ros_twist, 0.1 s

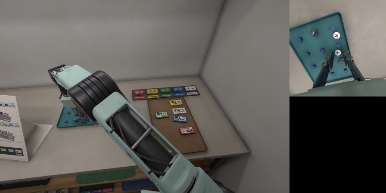R 425 535 26, 0 0 -100, -98 -21 0, 32. Base. Camera 1 143 638, 71 7 -70, 10 -99 0

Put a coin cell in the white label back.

twist: {linear: {x: -0.001, y: 0.000, z: -0.003}, angular: {x: 0.00, y: 0.00, z: 0.00}}
gripper: {position: 0.018}
cmd_vel: {linear: {x: 0.000, y: 0.000}, angular: {z: 0.00}}
